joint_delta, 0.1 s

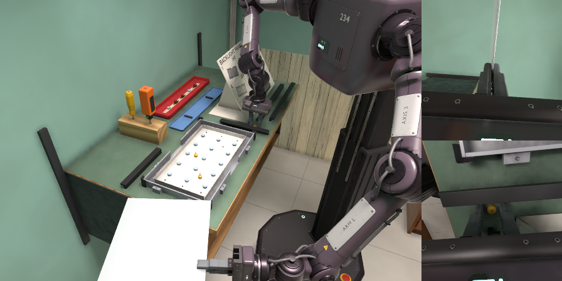R joints 70 73 -123 128 -47 -35 85, 226 -266 18, 0 0 -100, 74 -68 0, 26. L joints 36 42 -97 47 59 13 -1, 626 334 68, 94 -34 0, 0 0 100, 1. Torso joints 867. Base. Camera 723 747 755, -23 -77 -59, -96 29 -1

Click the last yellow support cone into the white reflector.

R500500500500501500500500 L497496503493506503502499
